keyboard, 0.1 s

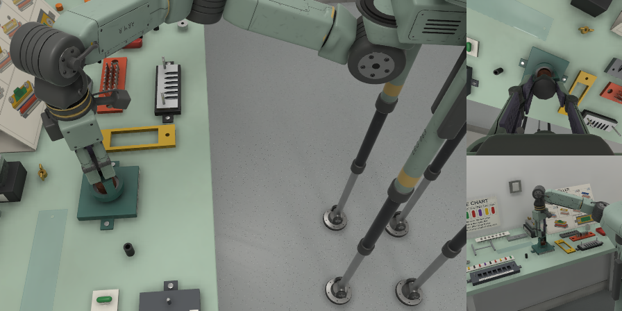R -238 641 440, 0 100 0, -43 0 90, 42. Base. Camera 759, 0 82 58, 100 0 0

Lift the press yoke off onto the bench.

> r2 q2 x10
